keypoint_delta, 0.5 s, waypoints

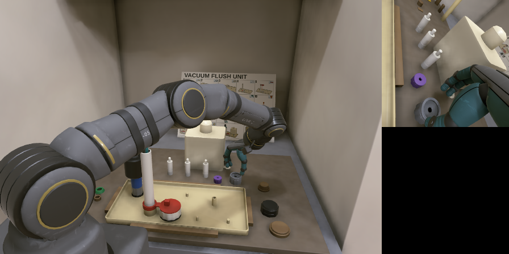R 139 469 752, 0 100 -1, -59 0 81, 47, tips 13 10 105, 18 69 105, 4 69 105. Base. Camera 541, 0 40 92, 100 0 0

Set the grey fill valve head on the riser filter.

R502522500504501497499501505t500500500i500500500m500500500 B500500500
